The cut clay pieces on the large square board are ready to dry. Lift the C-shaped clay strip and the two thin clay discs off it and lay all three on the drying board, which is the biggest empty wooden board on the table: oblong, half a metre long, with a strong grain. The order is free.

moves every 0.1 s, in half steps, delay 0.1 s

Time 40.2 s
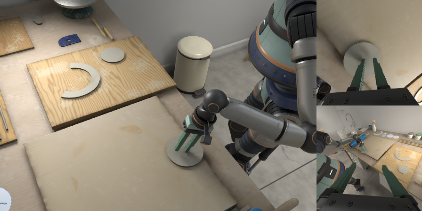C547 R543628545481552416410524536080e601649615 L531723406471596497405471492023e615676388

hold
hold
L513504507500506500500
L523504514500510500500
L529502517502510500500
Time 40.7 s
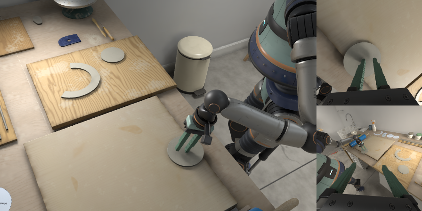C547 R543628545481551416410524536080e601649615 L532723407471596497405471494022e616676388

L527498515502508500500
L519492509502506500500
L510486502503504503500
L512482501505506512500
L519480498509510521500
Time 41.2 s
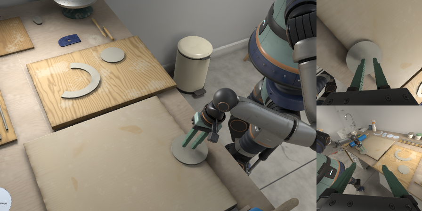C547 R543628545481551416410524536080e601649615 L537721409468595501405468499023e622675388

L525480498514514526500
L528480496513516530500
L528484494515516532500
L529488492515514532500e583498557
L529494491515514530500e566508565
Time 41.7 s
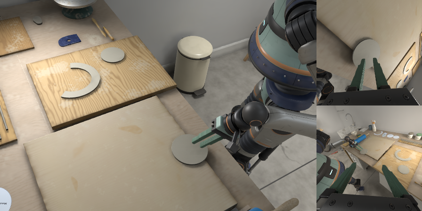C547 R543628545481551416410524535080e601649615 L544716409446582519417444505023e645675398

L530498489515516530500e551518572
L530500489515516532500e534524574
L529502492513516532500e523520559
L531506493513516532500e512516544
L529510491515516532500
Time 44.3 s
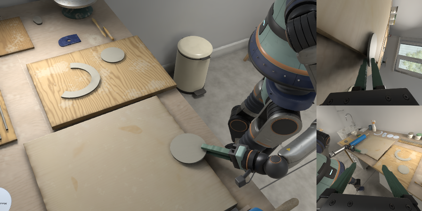C547 R543628545481551416410524536080e601649615 L549722409423538551458409503011e651687421

L500494500500500500497
hold
hold
L499486504501500502500
L495468511501502502500
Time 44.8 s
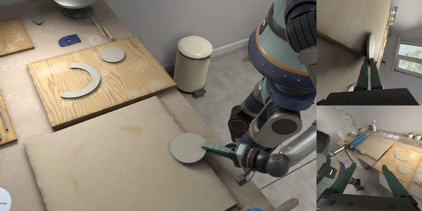C547 R543628545481551416410524536080e601649615 L549720409423538551458409503006e651686421

L485450529501506504506e500500500
L470438546500510508500
L455444565500512508500
L446460579498514508500
L438474588498516508500
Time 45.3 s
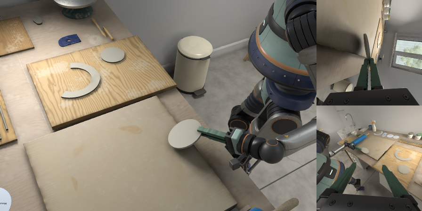C547 R543628545481551416410524536080e601649615 L543708419424534556462408505006e650687420

L437486590496518507500
L435494591495518505500e438528493
L437498590495516505500e433528498
L437498590495514505500e430526500
L438500588495512503500e427526503
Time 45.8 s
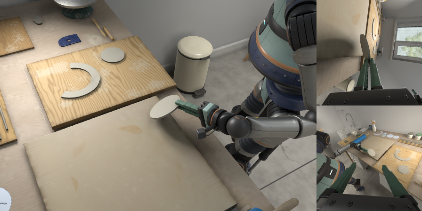C547 R543628545481551416410524536080e601649615 L525704444432532566469406514006e635694417

L435500589498510501500e423524510
L435500589498508501500e421522520
L437502590496506501500e423518531
L438504588e427516540
L437510590498502500500e429514549
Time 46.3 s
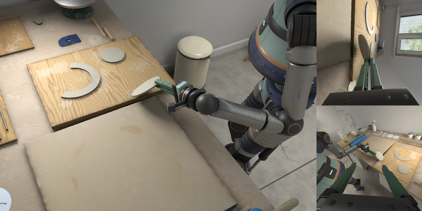C547 R543628545481552416410524536080e601649615 L508705468438534571472406521005e614700421

L440522586497500497500
L451536575495500495500
L465546559493500494510
L481548537495500495503
L496542516497498497505
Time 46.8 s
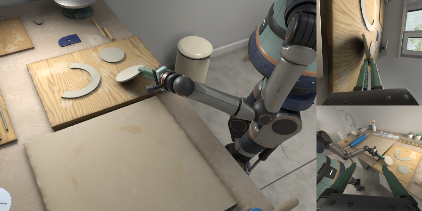C547 R543628545481552416410524536080e601649615 L494712490440539570470408525011e598702434

L501530504
L502518500500500500504
L502510499
L506506493
L516504483
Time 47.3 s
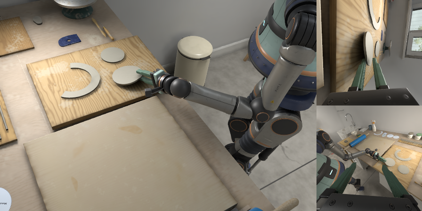C547 R543628545481551416410524536080e601649615 L493719492440540569469409526020e598702436

L525500475
L524500477
L518500484
L510500492
hold
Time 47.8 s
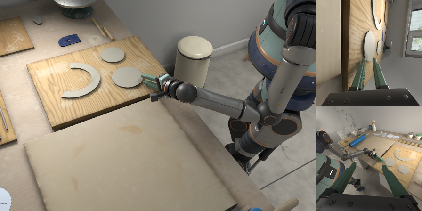C547 R543628545481551416410524536080e600649615 L498720487440540569468409526020e604702432

hold
hold
L503492495
L506482491499500498505
L508472485495498495500
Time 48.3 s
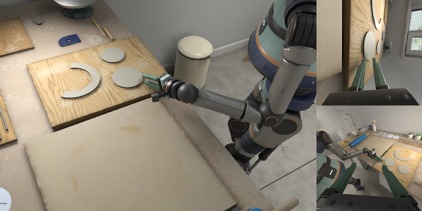C547 R543628545481551416410524536080e600649615 L499718486440540569468409526020e604702431

L509462481492494492511
L503456480487492487500
L496456483484488482512
L492458484481486477500
L490458481479484476514
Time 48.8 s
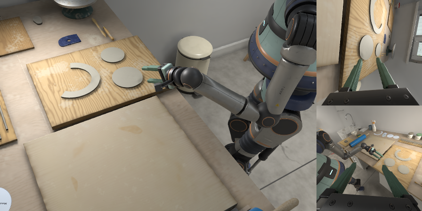C547 R543628545481551416410524536080e600649615 L500708481441555559455417533045e601701430

L490458481477484476500
L492458482477484476513
L492456484479484476500e415466504
L494458484479486476511e416458492
L494458482479486476500e415448488
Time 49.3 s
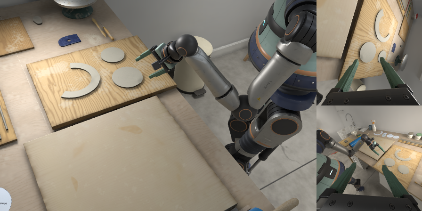C547 R543628545481551416410524536080e601649615 L497696476448577537434437540071e581696432

L496464483482486479505e427448488
L497472487487490485500e447458491
L498484491492494490500e466470494
L499492496495498495500
hold
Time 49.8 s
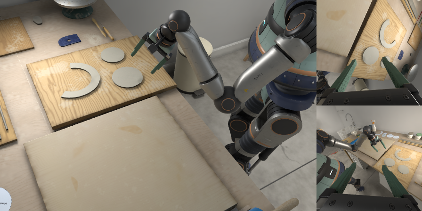C547 R543628545481551416410524536080e601649615 L496689473458588521422453540080e564684429

L500500502
hold
hold
hold
hold
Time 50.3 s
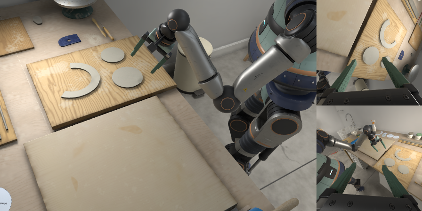C547 R543628545481551416410524536080e601649615 L496689473458588521422453541080e563684429

hold
hold
hold
hold
hold
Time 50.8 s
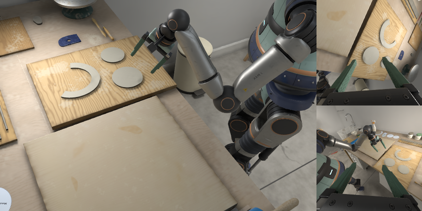C547 R543628545481551416410524536080e601649615 L496689473458588521422453541080e563684429

done
